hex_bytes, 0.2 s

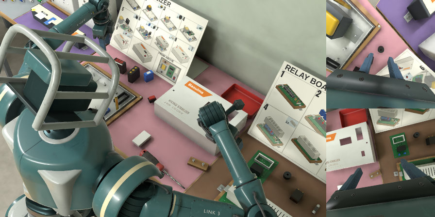R 191 1041 774, 28 91 31, 75 0 -66, 110. L -240 1118 1309, 1 100 0, 21 0 98, 42. Base. Camera 1214, 0 76 65, 100 0 0

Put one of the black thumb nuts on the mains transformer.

8008008008008008000007FC8008288008008009E5800800800
